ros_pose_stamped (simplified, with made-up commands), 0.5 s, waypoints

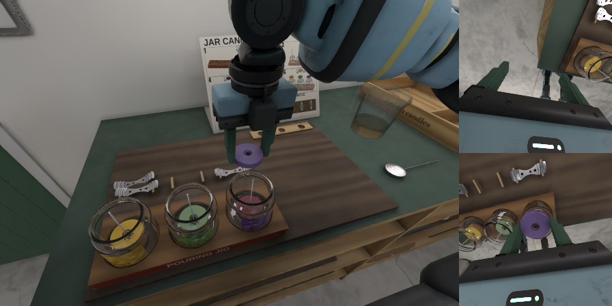R 447 -125 172, 0 0 -100, 0 -100 0, 53. L 405 302 192, 0 1 -100, -1 -100 -1, 98. Base. Head -16 42. Camera 212 -23 403, 71 -20 -68, -28 -96 0
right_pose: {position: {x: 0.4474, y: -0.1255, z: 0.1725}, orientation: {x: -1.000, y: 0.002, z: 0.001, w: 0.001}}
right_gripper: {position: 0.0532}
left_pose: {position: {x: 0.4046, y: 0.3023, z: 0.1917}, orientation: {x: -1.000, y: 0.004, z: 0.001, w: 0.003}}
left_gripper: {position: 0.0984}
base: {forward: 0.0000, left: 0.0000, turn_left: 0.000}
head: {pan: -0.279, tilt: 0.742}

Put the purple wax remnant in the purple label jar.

right_pose: {position: {x: 0.4108, y: -0.1233, z: 0.1672}, orientation: {x: -1.000, y: 0.001, z: 0.000, w: -0.001}}
right_gripper: {position: 0.0421}
left_pose: {position: {x: 0.4042, y: 0.3022, z: 0.1921}, orientation: {x: -1.000, y: 0.004, z: 0.001, w: 0.003}}
base: {forward: 0.0000, left: -0.0001, turn_left: 0.000}
head: {pan: -0.276, tilt: 0.740}
